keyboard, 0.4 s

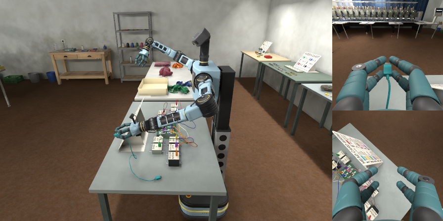R -244 384 1788, -41 82 -39, -68 0 74, 40, tips 19 -28 131, 19 28 131, -19 28 131, -19 -28 131. L -283 596 986, -96 27 7, 7 0 100, 4, tips 19 10 131, 19 -10 131, -19 -15 132, -19 15 132. Base. Camera 888, -1 43 90, 100 2 0

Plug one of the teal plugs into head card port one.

L> d39 r83 s6 e5 middle 0 3 -1 ring 0 -3 -2
